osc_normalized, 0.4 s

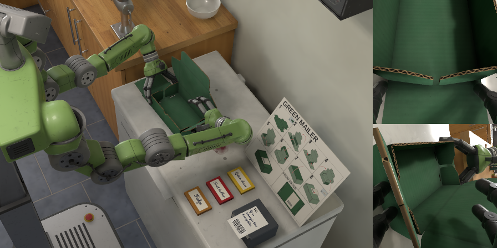R 598 -45 104, -18 86 -48, 14 50 85, 102, tips 18 -60 146, 18 57 147, -18 57 147, -18 -58 147. L 570 160 26, 3 -68 -73, -100 -6 2, 126, tips 18 75 145, 18 -77 144, -18 -70 146, -18 60 144. Base. Camera -55 -1093 1623, 31 53 -79, 88 -48 2

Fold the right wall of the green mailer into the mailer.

[0.032, -0.002, 0.004, 0.017, 0.167, -0.007, -0.54, 0.000, 0.008, -0.004, 0.000, 0.000, 0.000, 0.000, 0.000, 0.000, 0.000, -0.006, 0.001, 0.000, 0.000, 0.000, 0.000, 0.000, 0.000, -0.93, 0.000, 0.000, 0.000, 0.000, 0.000, 0.000, 0.000, 0.000, 0.000, 0.000, 0.000, 0.000, 0.000, 0.000, 0.000]
